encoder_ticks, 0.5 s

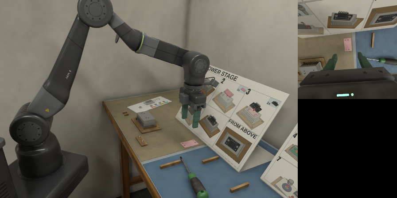R joints 57 40 70 0 70 -7, 310 -505 111, 0 1 -100, -77 -64 0, 66. Torso joints 364. Camera -439 -569 518, 88 27 -40, 30 -95 1
2697,2500,2844,2049,2850,1968,66,364

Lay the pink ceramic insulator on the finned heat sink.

2697,2548,2858,2049,2785,1967,66,364
